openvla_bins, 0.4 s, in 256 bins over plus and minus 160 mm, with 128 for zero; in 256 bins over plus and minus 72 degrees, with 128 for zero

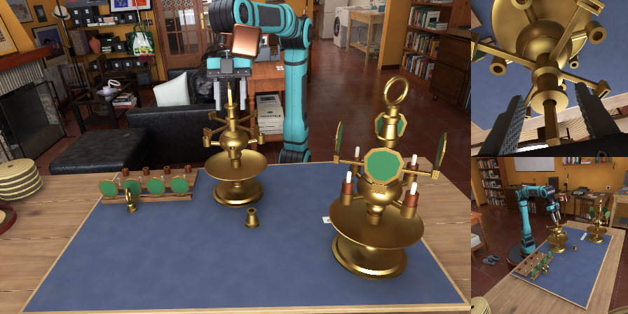R -13 -135 816, 2 99 15, 99 0 -16, 54. Base. Camera 1405, -8 -88 -47

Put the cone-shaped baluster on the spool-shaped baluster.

127 106 125 128 128 128 148 128 128 128
